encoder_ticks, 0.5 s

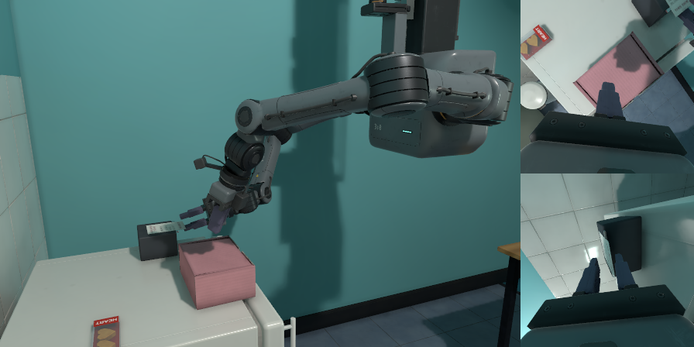R joints 64 43 -117 87 44 -41 -11, 664 -246 935, 98 4 -21, -21 -1 -98, 30. L joints 98 25 -108 83 -52 2 -75, 626 67 1026, 30 -29 -91, -72 -70 -2, 0. Torso joints 470. Camera 782 931 1355, -29 -93 -22, -95 30 -2
2778,2540,721,3039,2547,1583,1918,30,3163,2329,819,2994,1451,2073,1191,0,470

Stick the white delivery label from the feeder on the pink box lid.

2775,2526,732,3012,2527,1585,1931,30,3163,2329,819,2994,1451,2073,1190,0,470
